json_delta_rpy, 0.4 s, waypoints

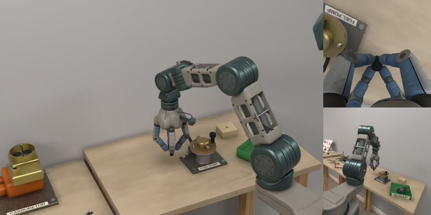R 653 -25 106, 0 0 -100, 67 74 0, 18, tips 0 -19 157, 19 0 157, 0 18 158, -19 0 158. Base. Camera -461 1125 1142, 62 -62 -48, -72 -69 -4

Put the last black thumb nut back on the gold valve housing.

{"arm": {"position": {"x": -11.6, "y": -30.3, "z": 31.2}, "rotation": {"roll": 0.1, "pitch": 0.0, "yaw": 46.3}, "grip": 0.03, "thumb": {"thumb_x": 0.0, "thumb_y": 6.4, "thumb_z": -2.9}, "index": {"index_x": -9.7, "index_y": 0.0, "index_z": -4.7}, "middle": {"middle_x": -1.0, "middle_y": -12.8, "middle_z": -5.8}, "ring": {"ring_x": 11.9, "ring_y": 0.0, "ring_z": -5.9}}}
